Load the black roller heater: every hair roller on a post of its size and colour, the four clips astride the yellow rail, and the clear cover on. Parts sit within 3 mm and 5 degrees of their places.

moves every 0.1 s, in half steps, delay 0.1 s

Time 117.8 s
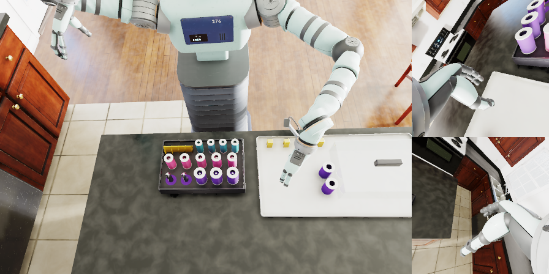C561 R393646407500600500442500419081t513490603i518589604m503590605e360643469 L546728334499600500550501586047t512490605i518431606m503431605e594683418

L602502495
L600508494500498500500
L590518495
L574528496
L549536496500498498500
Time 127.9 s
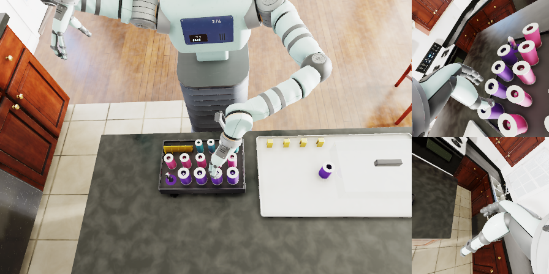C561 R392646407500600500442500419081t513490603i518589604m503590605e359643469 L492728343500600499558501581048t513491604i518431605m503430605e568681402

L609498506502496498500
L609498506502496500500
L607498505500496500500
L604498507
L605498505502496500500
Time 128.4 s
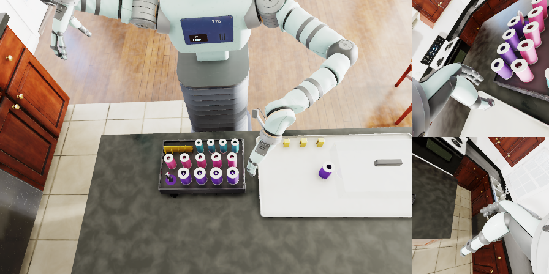C561 R392646407500600500442500419081t513490603i518589604m503590605e360643469 L521728344500600499555501584048t513491604i518431605m503430605e589681414

L605498505
L604498507500496498500
L605496505500494498500
L605498505
L604502507500496500500e526496537
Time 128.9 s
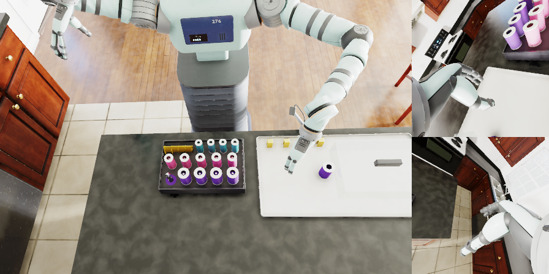C561 R393646408500600500442500419081t513490603i518589604m503590605e360643469 L551728345500600500552500586048t513491604i518431605m503430605e602680427

L602508507500496500500e521496532
L592518505500496500500
L578528505
L554536505500498498500
L528538503
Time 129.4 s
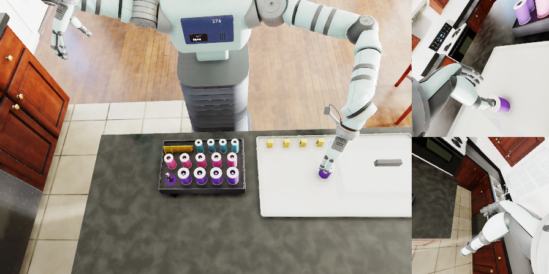C561 R393646408500600500442500419081t513490603i518589604m503590605e359643469 L578732346499600500549501587048t513491604i518431605m503430605e608680436

L510522502
hold
L498496502
hold
hold
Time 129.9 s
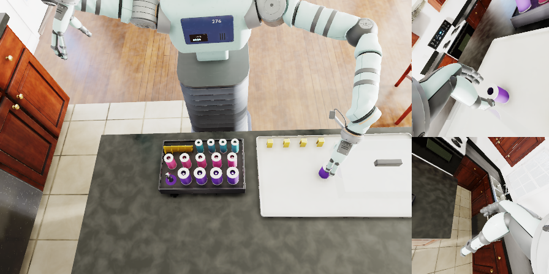C561 R393646407500600500442500419081t513490603i518589604m503590605e360643469 L582738346500600500548500587048t513491604i518431605m503430605e608683436

hold
L498498502
hold
L498496502
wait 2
L500510502
L500526502500498502500
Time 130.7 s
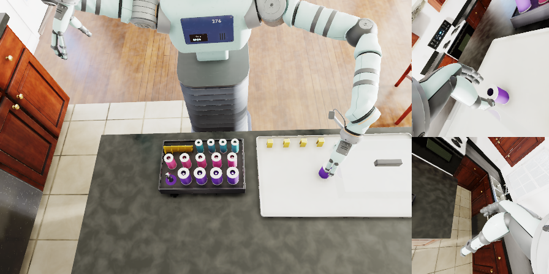C561 R393646407500600500442500419081t513490603i518589604m503590605e360643469 L581738346500600500548500587048t513491604i518431605m503430605e608683436

L498532502
L498530502t500497500i500503500m500503500
L500520502t500491500i500508500m500509500
L501510504t500497500i500501500m500501500
L499502504t500493499i500504499m500502499
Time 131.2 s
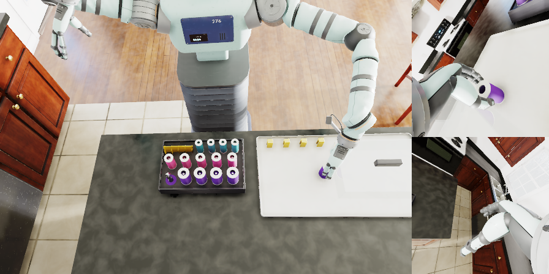C561 R393646407500600500442500419081t513490603i518589604m503590605e360643469 L581746346499600500548500588041t513488604i517434605m503434606e608687435

Lt500497500i500504500m500505500
Lt500496500m500505500
Lt500502500i500499500m500502500
Lt500495499i500502499m500500499
Lt501489498i500505499m500501499
L500492502t501485497i500508499m500503499
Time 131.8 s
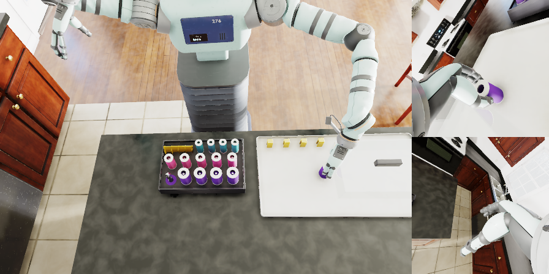C561 R393646407500600500442500419081t513490603i518589604m503590605e360643469 L581747346499600500548500588036t513486604i518437605m503437605e608687435

L500464502t501487498
L500432502t501487498i500509499m501505499
L497410504
L493400503
L480410501m500505499
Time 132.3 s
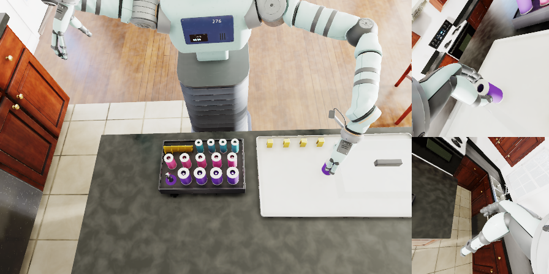C561 R393646407500600500442500419081t513490603i518589604m503590605e360643469 L581734346499600500548500588033t513483604i518437605m504437605e608682436

L462430500e493468493
L437452500
L417470498
L403484498
L395494499
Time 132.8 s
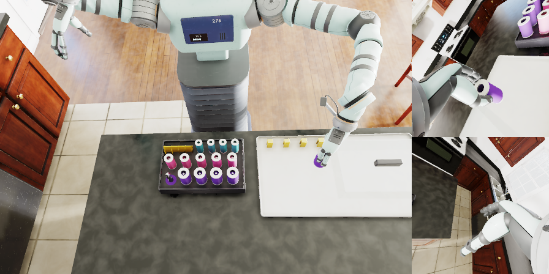C561 R393646408500600500442500419081t513490603i518589604m503590605e359643469 L568718345500600500548500588033t513483604i518438605m504437605e606674433

L395496499
L394496501
L394496501
L395498499
L395498499
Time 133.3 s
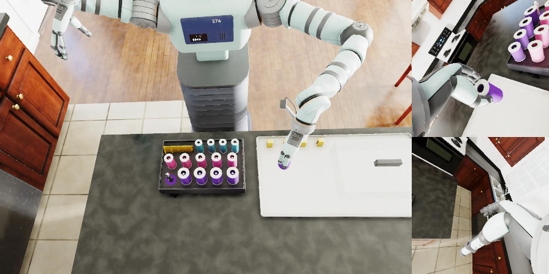C561 R393646407500600500442500419081t513490603i518589604m503590605e359643469 L538717345500600500548500588033t513483604i518438605m504437605e597675422

L395496499e441496450
L395496499e435494451
L395496499e431496454
L397494499
L397496499
